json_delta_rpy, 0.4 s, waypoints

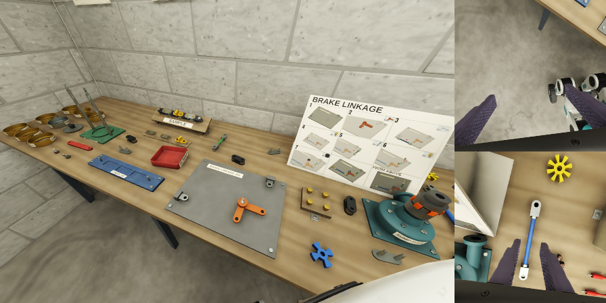R 194 -801 883, 0 0 -100, -59 -81 0, 36. L 340 380 1057, 0 0 -100, 0 -100 0, 128. Base. Camera 151 -25 1264, 73 -22 -65, -29 -96 0

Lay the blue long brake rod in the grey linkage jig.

{"right": {"position": {"x": -2.6, "y": 0.1, "z": -86.4}, "rotation": {"roll": 0.1, "pitch": 0.2, "yaw": -1.4}}, "left": {"position": {"x": 0.0, "y": -0.1, "z": 0.0}}, "base": {"forward": 0.0, "left": 0.1, "turn_left": 0.0}}
